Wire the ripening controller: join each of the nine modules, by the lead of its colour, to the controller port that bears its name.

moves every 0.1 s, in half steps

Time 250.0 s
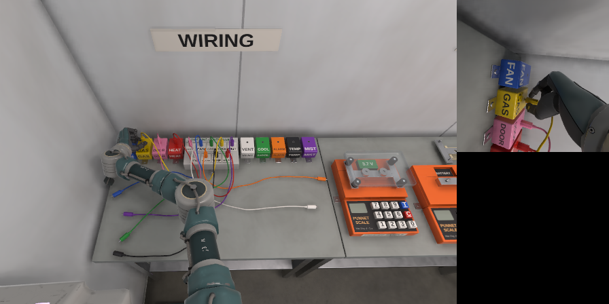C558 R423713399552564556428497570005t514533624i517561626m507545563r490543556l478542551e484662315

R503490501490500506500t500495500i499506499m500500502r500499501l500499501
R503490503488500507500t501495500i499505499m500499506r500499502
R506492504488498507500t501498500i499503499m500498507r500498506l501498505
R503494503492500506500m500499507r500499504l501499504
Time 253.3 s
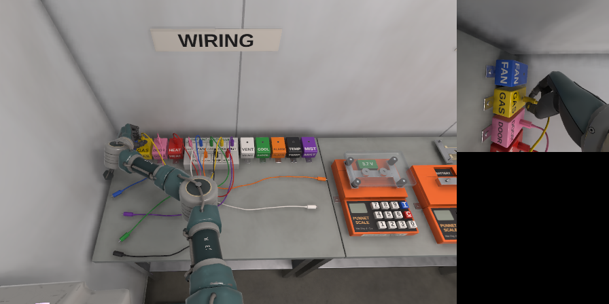C558 R423712400548572550428499570002t515534624i516559625m506545562r490543556l478542551e487660316

Rt503523491i504478490
Rt504527488i505473487
R499500498500500496500t504529487i506472486
R499502498t504531485i506470484
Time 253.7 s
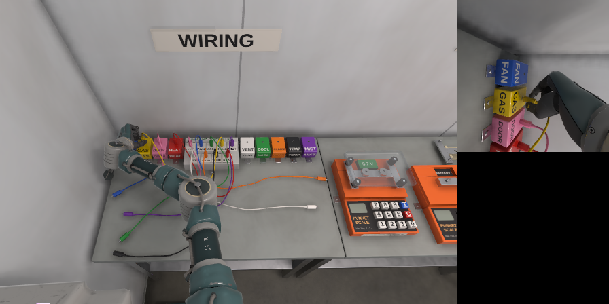C558 R423712400549571550428500570002t515535624i516558625m506545562r490543556l478542551e486660316

R500508496505500502500
R502512495507500508500
R506516493508500510500
R506520493508500510500
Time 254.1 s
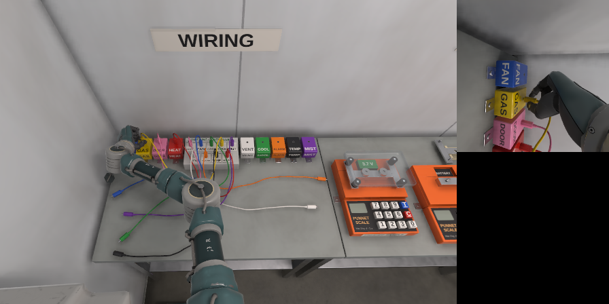C558 R423712399545570555428492569001t513537623i516559625m506545562r490543556l478542551e488662315

R506524493508500510500t507529487e518516497
R506524493507500508500e514512498
hold
hold
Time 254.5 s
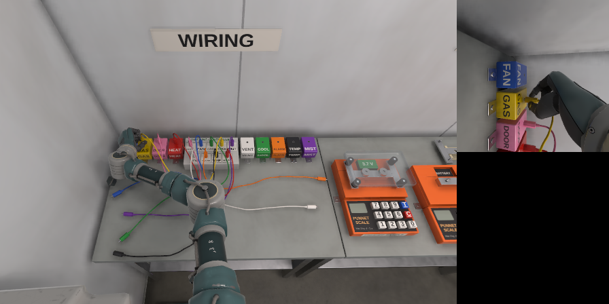C558 R423713399542569559429485568000t511537623i516560625m506545562r490543556l478542551e491663315

Rt510527487
hold
R506520498
R506524498499500503500
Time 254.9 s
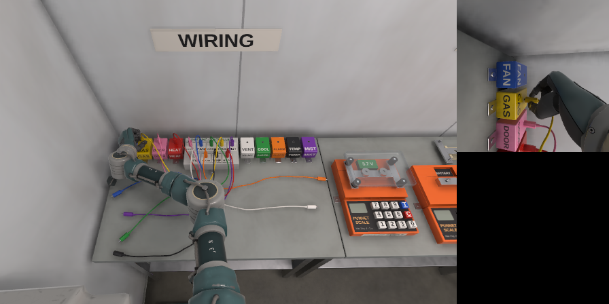C558 R423713399542569559429485568000t511538622i516560625m506545562r490543556l478542551e491664315

R505526496502500506500t507528487i506468483
R507528495502502506500
R507520495502502506500
R507520497
